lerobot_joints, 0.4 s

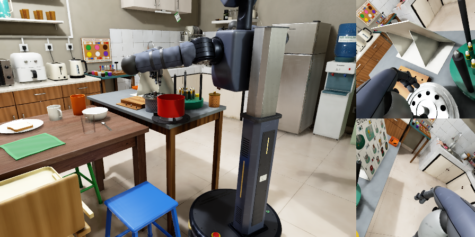R joints 109 61 -87 117 -104 82 -122, 516 -238 1134, 0 0 -100, 100 0 0, 95, tips 15 -8 124, 24 102 126, 7 101 125, -10 40 66, -22 39 60. L joints 67 58 -66 114 57 -70 43, 547 226 981, 0 -1 -100, -98 21 0, 52, tips 15 -13 124, 24 -80 125, 6 -80 125, -10 -41 65, -21 -39 60. Torso joints 698. Base. Camera -848 843 1248, 83 -45 -32, -48 -88 0
{"right_j1.pos": 108.7, "right_j2.pos": 60.6, "right_j3.pos": -87.4, "right_j4.pos": 117.5, "right_j5.pos": -104.1, "right_j6.pos": 82.2, "right_j7.pos": -122.4, "right_grip.pos": 98, "right_thumb_x.pos": 14.6, "right_thumb_y.pos": -8.1, "right_thumb_z.pos": 124.2, "right_index_x.pos": 23.6, "right_index_y.pos": 101.6, "right_index_z.pos": 125.7, "right_middle_x.pos": 6.7, "right_middle_y.pos": 101.2, "right_middle_z.pos": 125.3, "right_ring_x.pos": -10.0, "right_ring_y.pos": 40.0, "right_ring_z.pos": 65.8, "right_little_x.pos": -21.8, "right_little_y.pos": 38.8, "right_little_z.pos": 59.7, "left_j1.pos": 67.4, "left_j2.pos": 58.5, "left_j3.pos": -66.3, "left_j4.pos": 114.2, "left_j5.pos": 57.0, "left_j6.pos": -70.1, "left_j7.pos": 43.2, "left_grip.pos": 54, "left_thumb_x.pos": 14.6, "left_thumb_y.pos": -13.4, "left_thumb_z.pos": 124.2, "left_index_x.pos": 24.1, "left_index_y.pos": -80.4, "left_index_z.pos": 125.3, "left_middle_x.pos": 6.2, "left_middle_y.pos": -80.2, "left_middle_z.pos": 125.5, "left_ring_x.pos": -9.8, "left_ring_y.pos": -40.7, "left_ring_z.pos": 65.5, "left_little_x.pos": -21.4, "left_little_y.pos": -38.9, "left_little_z.pos": 59.6, "t1.pos": 698.1, "forward.pos": 0.0, "left.pos": 0.0, "turn_left.pos": 0.0}

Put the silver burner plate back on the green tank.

{"right_j1.pos": 108.7, "right_j2.pos": 60.7, "right_j3.pos": -87.4, "right_j4.pos": 117.5, "right_j5.pos": -104.1, "right_j6.pos": 82.2, "right_j7.pos": -122.3, "right_grip.pos": 98, "right_thumb_x.pos": 14.7, "right_thumb_y.pos": -8.1, "right_thumb_z.pos": 124.4, "right_index_x.pos": 23.5, "right_index_y.pos": 101.5, "right_index_z.pos": 125.7, "right_middle_x.pos": 6.7, "right_middle_y.pos": 101.5, "right_middle_z.pos": 125.2, "right_ring_x.pos": -10.1, "right_ring_y.pos": 40.1, "right_ring_z.pos": 65.0, "right_little_x.pos": -21.3, "right_little_y.pos": 39.2, "right_little_z.pos": 59.3, "left_j1.pos": 64.3, "left_j2.pos": 59.2, "left_j3.pos": -67.2, "left_j4.pos": 113.4, "left_j5.pos": 50.3, "left_j6.pos": -71.0, "left_j7.pos": 51.4, "left_grip.pos": 54, "left_thumb_x.pos": 14.6, "left_thumb_y.pos": -13.9, "left_thumb_z.pos": 124.1, "left_index_x.pos": 24.0, "left_index_y.pos": -80.8, "left_index_z.pos": 125.8, "left_middle_x.pos": 6.2, "left_middle_y.pos": -80.0, "left_middle_z.pos": 125.4, "left_ring_x.pos": -9.8, "left_ring_y.pos": -40.6, "left_ring_z.pos": 65.2, "left_little_x.pos": -20.8, "left_little_y.pos": -39.0, "left_little_z.pos": 59.0, "t1.pos": 698.1, "forward.pos": 0.0, "left.pos": 0.0, "turn_left.pos": 0.0}
